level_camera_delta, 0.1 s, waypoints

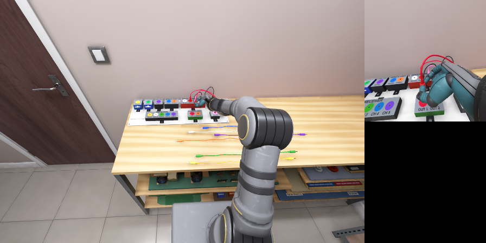R 72 517 622, -73 62 27, 34 -1 94, 2, tips 15 28 90, 15 48 92, 5 37 53. Base. Camera 645, 0 73 68, 100 0 0

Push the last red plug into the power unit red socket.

R486561519502508506498t501508496i501493496m500500500 B500500500
